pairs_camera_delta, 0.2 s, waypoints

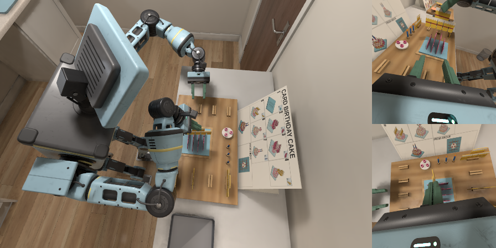R 52 15 752, 65 33 68, -1 90 -43, 1. L 64 -139 894, 0 100 -4, -100 0 3, 44. Base. Camera 898, -3 -41 -91

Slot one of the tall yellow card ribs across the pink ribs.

R: position x=-3 y=-7 z=+11 rotation rx=+0.1 ry=+1.9 rz=+4.1 grip=-1 | L: position x=+0 y=+0 z=+0
